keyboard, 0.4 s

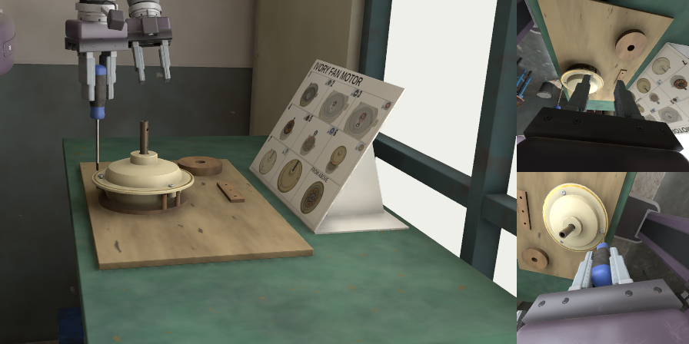R -270 205 1187, 0 100 1, -72 0 -69, 27. L -209 209 1442, 20 89 -40, 95 -9 29, 42. Base. Camera 1238, 2 27 96, 100 -6 0

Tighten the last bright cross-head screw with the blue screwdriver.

R> a4 r1 q42 x27
